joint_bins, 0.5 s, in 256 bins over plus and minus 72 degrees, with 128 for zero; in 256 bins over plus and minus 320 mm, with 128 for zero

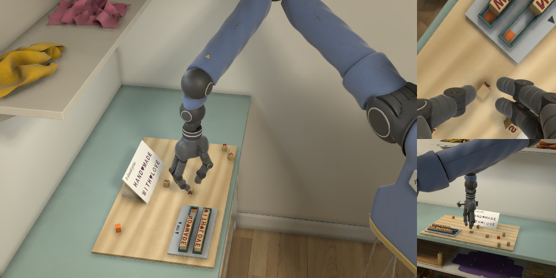R joints -12 114 -8 123 -59 7 123, 509 -608 871, 2 -1 -100, 100 6 2, 25, tips 0 -25 176, 15 22 178, -15 23 178. Torso joints 620. Base. Camera 1017 576 1920, -36 -74 -57, -90 43 1

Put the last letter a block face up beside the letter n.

126 126 129 128 127 127 140 41 128 128 128 128 128 128 128 128 128 128 128 128 128
